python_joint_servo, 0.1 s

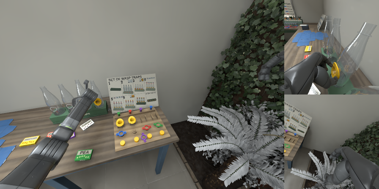R joints 126 79 -79 102 89 -100 26, 378 -441 481, 0 0 -100, 100 -8 0, 52, tips 15 13 124, 24 80 125, 7 80 125, -10 40 66, -21 39 59. L joints 51 25 -28 63 -12 -88 126, 651 446 149, 61 18 -77, 28 -96 0, 22, tips 15 -21 124, 15 -73 126, 6 -43 74, -10 -40 66, -22 -39 60. Torso joints 356. Base. Head 0 36. Camera 82 -1 644, 81 0 -59, 0 -100 0
right.servo_j([2.202, 1.385, -1.386, 1.774, 1.553, -1.753, 0.451])
right.gripper.move(0.052)
right.move_thumb(0.015, 0.013, 0.124)
right.move_index(0.024, 0.080, 0.125)
right.move_middle(0.007, 0.080, 0.125)
right.move_ring(-0.010, 0.040, 0.066)
right.move_little(-0.021, 0.039, 0.059)
left.servo_j([0.883, 0.437, -0.493, 1.093, -0.212, -1.537, 2.201])
left.gripper.move(0.022)
left.move_thumb(0.015, -0.021, 0.124)
left.move_index(0.015, -0.073, 0.126)
left.move_middle(0.006, -0.043, 0.074)
left.move_ring(-0.010, -0.040, 0.066)
left.move_little(-0.022, -0.039, 0.060)
torso.move(0.356)
base.move(0.000, 0.000, 0.000)
head.move(0.002, 0.627)

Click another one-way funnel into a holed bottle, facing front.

left.servo_j([0.894, 0.430, -0.495, 1.066, -0.215, -1.522, 2.202])
left.gripper.move(0.023)
left.move_thumb(0.015, -0.021, 0.125)
left.move_index(0.016, -0.073, 0.125)
left.move_little(-0.021, -0.039, 0.060)
head.move(0.004, 0.629)
